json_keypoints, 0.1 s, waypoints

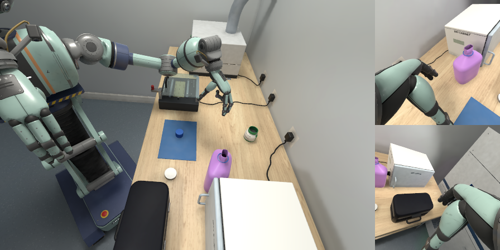R 454 10 398, 0 0 -100, 100 0 0, 96, tips 15 -12 123, 21 106 124, 4 106 125, -13 107 122. L 506 490 249, -7 -30 -95, -94 -30 16, 96, tips 15 12 123, 24 -105 124, 6 -106 125, -10 -40 66. Camera 804 54 697, -47 48 -74, 67 74 5
{"right": {"points": [453.8, 10.5, 518.4, 395.9, 10.3, 398.3, 511.9, 10.2, 398.4], "thumb": [14.9, -12.0, 123.1], "index": [21.1, 105.6, 124.2], "middle": [3.9, 106.3, 125.3], "ring": [-12.6, 106.7, 121.6]}, "left": {"points": [513.7, 526.2, 362.9, 451.3, 472.4, 258.2, 560.3, 507.4, 239.5], "thumb": [15.1, 12.3, 123.0], "index": [23.9, -105.4, 124.3], "middle": [5.9, -106.2, 125.3], "ring": [-9.9, -40.3, 66.4]}}

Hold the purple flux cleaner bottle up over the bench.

{"right": {"points": [453.2, 11.1, 518.5, 395.2, 10.9, 398.5, 511.2, 10.9, 398.5]}, "left": {"points": [565.3, 488.1, 344.6, 503.9, 435.7, 238.5, 613.6, 469.5, 221.8], "thumb": [15.0, 12.0, 123.1], "index": [22.6, -105.7, 124.2], "middle": [5.5, -106.2, 125.3], "ring": [-9.8, -39.7, 66.8]}}
